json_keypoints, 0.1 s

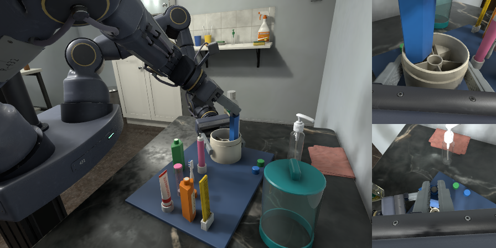R 535 95 157, 73 22 -65, 27 -96 -1, 12. L 513 92 43, 42 -87 -26, -90 -44 0, 89. Base. Camera 526 -466 365, -20 89 -41, 98 18 -8
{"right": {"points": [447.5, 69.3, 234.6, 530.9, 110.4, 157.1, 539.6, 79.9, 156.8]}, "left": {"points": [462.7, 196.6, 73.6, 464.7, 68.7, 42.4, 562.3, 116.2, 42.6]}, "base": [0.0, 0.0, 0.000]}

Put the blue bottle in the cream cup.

{"right": {"points": [447.2, 69.2, 225.7, 531.3, 107.7, 148.2, 538.6, 82.3, 147.9]}, "left": {"points": [462.8, 196.5, 73.7, 468.2, 70.2, 42.5, 559.0, 114.4, 42.7]}, "base": [-0.2, -0.2, 0.000]}
